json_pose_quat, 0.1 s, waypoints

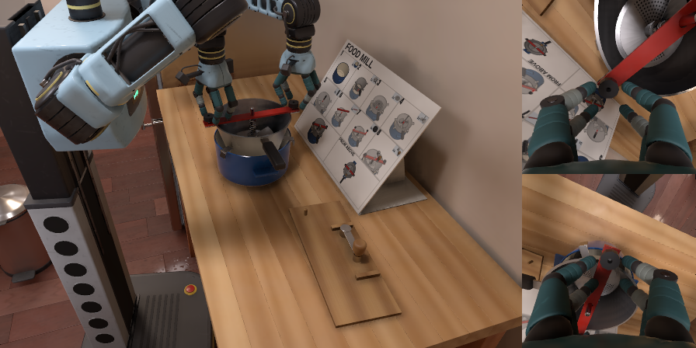R 288 37 184, 0 0 -100, -55 83 0, 34, tips 19 -25 131, 19 25 131, -19 23 131, -19 -23 131. L 493 91 181, 0 0 -100, -87 50 0, 33, tips 19 24 131, 19 -25 131, -19 -24 131, -19 23 131. Base. Camera 319 -849 680, 7 79 -61, 100 -9 0
{"right": {"position": [0.288, 0.037, 0.184], "rotation": [0.002, 0.289, -0.957, 0.002], "gripper": 0.034, "thumb": [0.019, -0.025, 0.131], "index": [0.019, 0.025, 0.131], "middle": [-0.019, 0.023, 0.131], "ring": [-0.019, -0.023, 0.131]}, "left": {"position": [0.493, 0.091, 0.181], "rotation": [0.001, -0.502, 0.865, 0.000], "gripper": 0.033, "thumb": [0.019, 0.024, 0.131], "index": [0.019, -0.025, 0.131], "middle": [-0.019, -0.024, 0.131], "ring": [-0.019, 0.023, 0.131]}, "base": [0.000, 0.000, 0.000]}

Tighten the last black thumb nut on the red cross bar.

{"right": {"position": [0.278, 0.044, 0.184], "rotation": [0.000, 0.580, -0.815, 0.003], "gripper": 0.033, "index": [0.019, 0.024, 0.131], "middle": [-0.019, 0.024, 0.131], "ring": [-0.019, -0.024, 0.131]}, "left": {"position": [0.478, 0.093, 0.182], "rotation": [0.002, -0.808, 0.589, 0.000], "thumb": [0.019, 0.025, 0.131], "index": [0.019, -0.024, 0.131], "ring": [-0.019, 0.024, 0.131]}, "base": [0.001, 0.000, 0.000]}
